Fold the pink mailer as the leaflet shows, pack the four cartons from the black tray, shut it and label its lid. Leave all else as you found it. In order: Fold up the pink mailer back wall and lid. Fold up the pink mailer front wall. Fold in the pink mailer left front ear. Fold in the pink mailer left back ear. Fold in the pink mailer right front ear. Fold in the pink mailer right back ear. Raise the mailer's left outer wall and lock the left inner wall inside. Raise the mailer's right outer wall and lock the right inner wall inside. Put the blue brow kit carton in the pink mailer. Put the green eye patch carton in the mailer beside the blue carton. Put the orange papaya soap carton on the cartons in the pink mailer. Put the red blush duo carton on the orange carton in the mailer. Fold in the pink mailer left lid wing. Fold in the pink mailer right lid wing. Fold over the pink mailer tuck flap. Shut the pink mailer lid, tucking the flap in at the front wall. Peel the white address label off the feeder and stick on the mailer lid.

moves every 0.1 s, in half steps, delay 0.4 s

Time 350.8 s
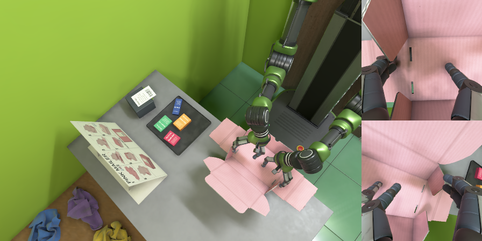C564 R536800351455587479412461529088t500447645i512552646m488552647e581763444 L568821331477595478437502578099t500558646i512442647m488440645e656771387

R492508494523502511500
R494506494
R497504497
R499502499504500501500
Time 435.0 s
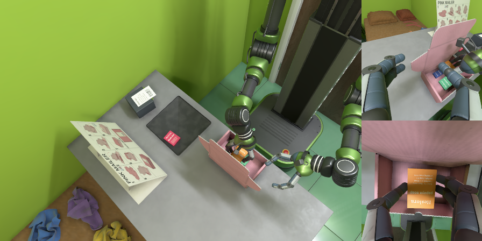C564 R527798347477594476416493554052t500465645i512535647m488532646e560745449 L555763317414547481479500598068t500544645i512458647m488458647e646748387

R498590504
R498592504
R498576504
R498556504t500504499i500495499m500497499
R500530503t500501500i500498500m500499500
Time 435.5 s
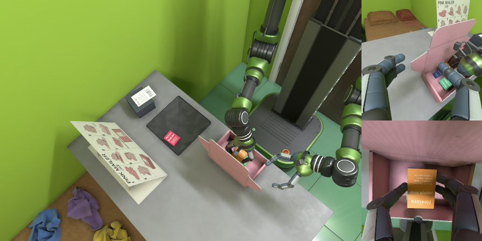C564 R527806347477594476416493554052t500465645i512535647m488532646e560744449 L555763317414547481479500598068t500544645i512458647m488458647e646748387

Rt500499500i500501500m500501500
R501500501t500498500i500502500m500503500
R501494501t500499500i500501500m500501500
R501490501t500499500i500502500m500502500
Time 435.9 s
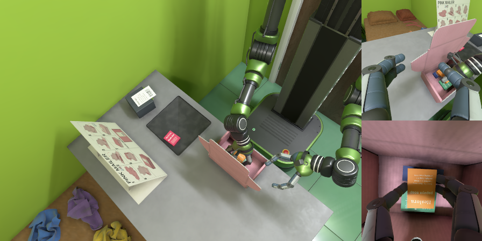C564 R527816347477594476416493554052t500464645i512535647m488532646e559744448 L555763317414547481479500598068t500544645i512458647m488458647e646748387

R500482503t500495500i500505500m500507500
R502446509
R501412518i500502500m500505500
R484400545t500497501i500502500m500504500
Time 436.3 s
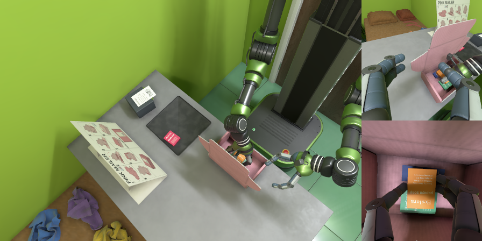C564 R527816347477594476416493554056t500463645i512537647m488534646e559744448 L555763317414547481479500598068t500544645i512458647m488458647e646748387

R463412572500502500500m500502500
R441438595
R428458608
R421472614
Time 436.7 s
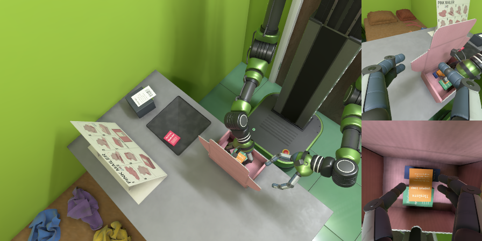C564 R526805349477594476416493554066t500458645i512541647m488540646e560745451 L555763317414547481479500598068t500544645i512458647m488458647e646748387

R416480616
R412484608501508501500
R408486598501518501500
R408492577501532501500
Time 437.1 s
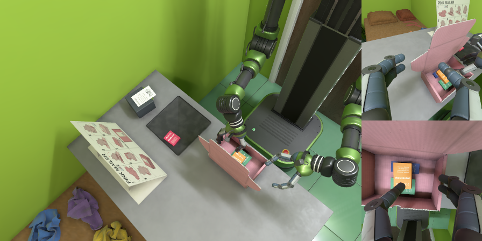C564 R516797365477594475417494555068t500457646i512542647m488542646e561748461 L555763317414547481479500598068t500544645i512458647m488458647e646748387

R410496553500542500500
R418500529500548500500
R424504515500550500500
R432506506501550501500
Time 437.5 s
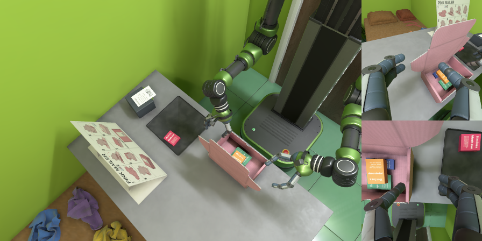C564 R501795381475594478421493561068t500457646i512542647m488542646e561749467 L555763317414547481479500598068t500544645i512458647m488458647e646748387

R436506502501550501500
R439506496501550501500
R441506495499548501500
R442508493499548501500
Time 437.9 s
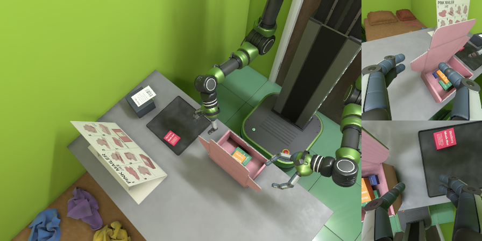C564 R488795385470594485440494580068t500457646i512542647m488542646e558748465 L555763317414547481479500598068t500544645i512458647m488458647e646748387

R441508492499548501500
R441508492500550500500
R441506492501550501500
R439506493501550501500
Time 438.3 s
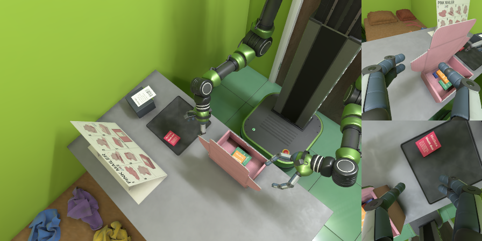C564 R478797384467594494465493593068t500457646i512542647m488542646e554747462 L555763317414547481479500598068t500544645i512458647m488458647e646748387

R439506493500550503500
R439506493499550501500
R441506495499550501500
R441506495499548501500
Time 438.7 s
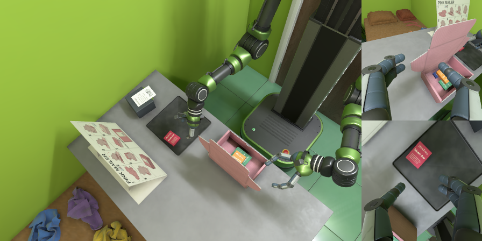C564 R468798383467594504492493599068t500457646i512542647m488542646e549744457 L555763317414547481479500598068t500544645i512458647m488458647e646748387

R439506493501548501500
R439508493501548501500
R442506493500548500500
R461504496499534501500
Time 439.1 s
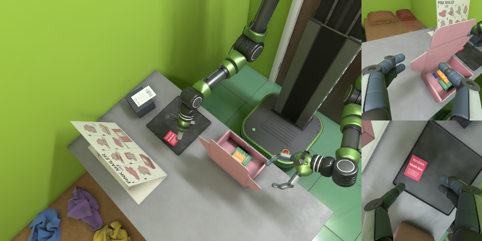C564 R458800382469594513520493598068t500457646i512542647m488542646e543741451 L555763317414547481479500598068t500544645i512458647m488458647e646748387

R479500498
hold
hold
hold
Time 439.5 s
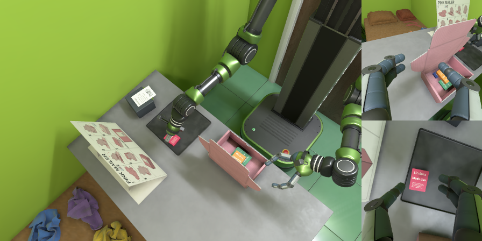C564 R449801381474594521544492590068t500457646i512542647m488542646e535735443 L555763317414547481479500598068t500544645i512458647m488458647e646748387

hold
hold
R501532501
R501564504
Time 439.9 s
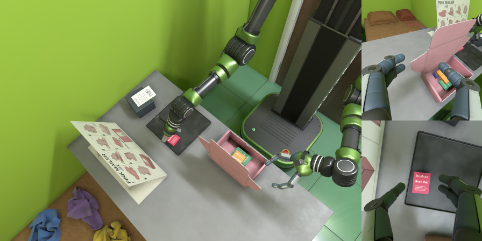C564 R448801381474594521546493588068t500457646i512542647m488542646e534734443 L555763317414547481479500598068t500544645i512458647m488458647e646748387

R501588504
R501588504
R503572503
R503552503
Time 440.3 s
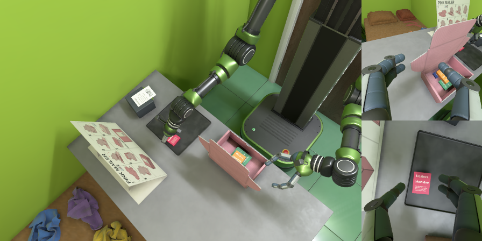C564 R448805381474594521546493588068t500457646i512542647m488542646e533733442 L555763317414547481479500598068t500544645i512458647m488458647e646748387

R504530502
R503514503500500500500
hold
Rt500504500i500496500m500496500
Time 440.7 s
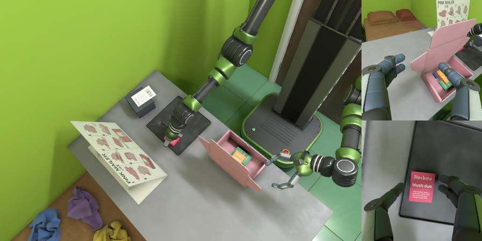C564 R448818381474594521546493588068t500457646i512542647m488542646e529730439 L555763317414547481479500598068t500544645i512458647m488458647e646748387

Rt500512500i500488500m500488500
Rm500488500
Rt500508500i500493500m500494500
Rt500501500i500501500m500501500
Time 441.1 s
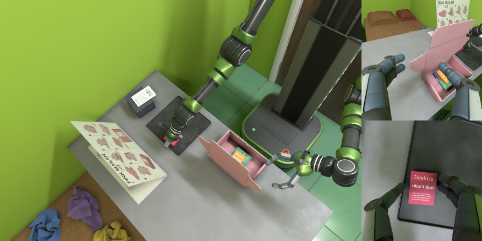C564 R448819381473594521546494588067t500458646i512542647m488541646e528728438 L556762317414547481479500598068t500544645i512458647m488458647e646748387

R507504507t500504499i500500499m500500499
R505496506
R505458506t500508498i500495499m500494499
R505414506t500507499
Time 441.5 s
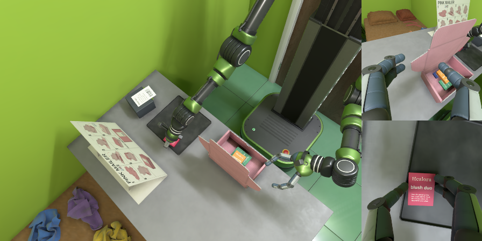C564 R447819380473594520546494588052t500464646i512533647m488533647e528728438 L555763317414547481479500598068t500544645i512458647m488458647e646748387

R514378503500492500500
R528370507500480500500i500496500m500492500
R545394507500468500500m500492499
R555424509500458500500
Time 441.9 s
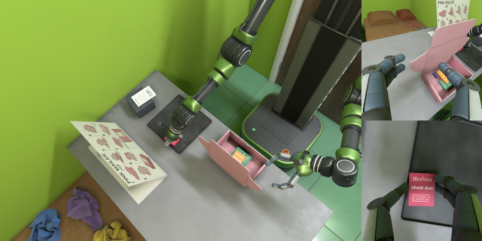C564 R448815381474594521546493588049t500467645i512531646m488534646e531731440 L555763317414547481479500598068t500544645i512458647m488458647e646748387

R560456509501452499500
R563474510501450499500
R563486510501448499500
R565492508500448500500
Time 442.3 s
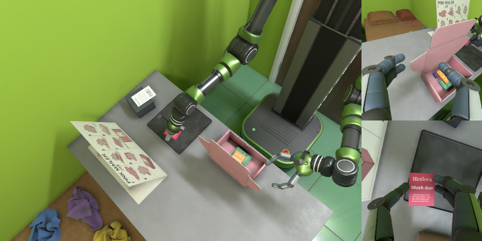C564 R453797382471594517533493594048t500466645i512531646m488533647e539738448 L556762317414547481479500598068t500544645i512458647m488458647e646748387

R563494510500448500500
R563496510499450499500
R563498510499450499500
R563500510499450499500
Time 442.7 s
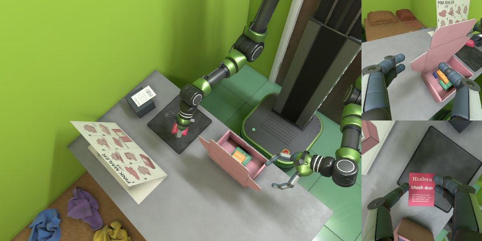C564 R463794383467594509505493600048t500466645i512530646m488533647e546743454 L555763317414547481479500598068t500544645i512458647m488458647e646748387

R563498510500450500500
R563498510500450500500
R563498510500450500500
R565498508500450500500
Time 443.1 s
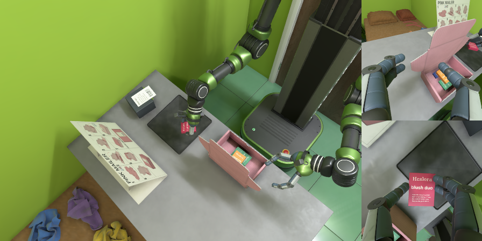C564 R474794384466594498474493596048t500466645i512530646m488533647e552746460 L555763317414547481479500598068t500544645i512458647m488458647e646748387

R566498507501448499500
R568500503500448497500
R572500496500448497500
R578502485499450499500
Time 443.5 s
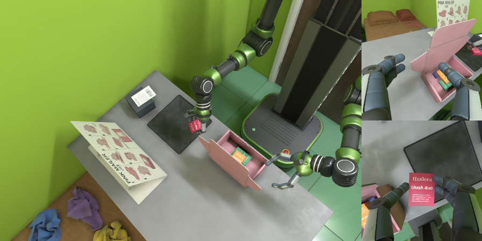C564 R483794385467594490451493587048t500466645i512530646m488533647e557748464 L555763317414547481479500598068t500544645i512458647m488458647e646748387

R586504464500454500500
R593504441500460500500
R594506416500472500500
R590508397
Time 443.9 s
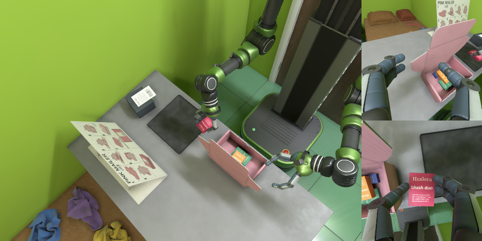C564 R495794384472594481428493569048t500466645i512530646m488533647e560748466 L555763317414547481479500598068t500544645i512458647m488458647e646748387

R587508387
R585508383
R584508382
R579508386
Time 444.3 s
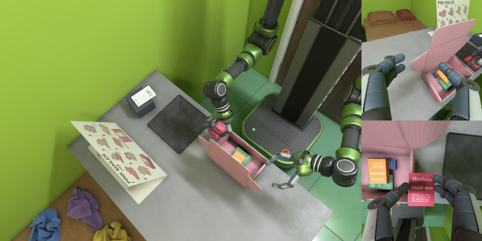C564 R509795372476594476417492555048t500466645i512530646m488533647e561748463 L555763317414547481478500598068t500544645i512458647m488458647e646748387

R558506419
hold
hold
hold
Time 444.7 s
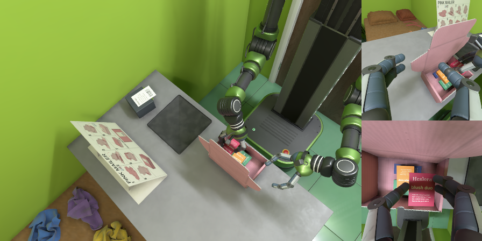C564 R523797353476594477417492555048t500466645i512530646m488533647e560746453 L555763317414547481478500598068t500544645i512458647m488458647e646748387

hold
hold
R500526503
R501552501
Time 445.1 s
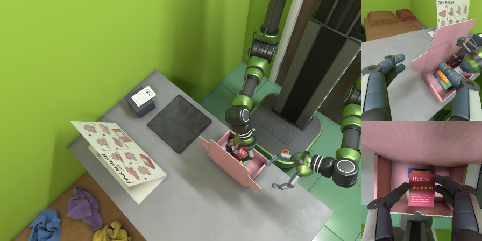C564 R527797347476594476417493555048t500466645i512530646m488533647e560745450 L556763317414547481479500598068t500544645i512458647m488458647e646748387

R501568501
R501566501
R500552503
R500540503500498500500t500504500m500495499
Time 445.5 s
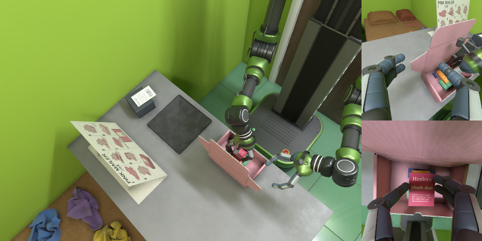C564 R527801347476594476417493555048t500466645i512530646m488533647e560745450 L555763317414547481479500598068t500544645i512458647m488458647e646748387

Rt500501500i500499500m500498500
Rt500499500i500501500m500501500
R501504504t500498500i500502500m500502500
Ri500502500
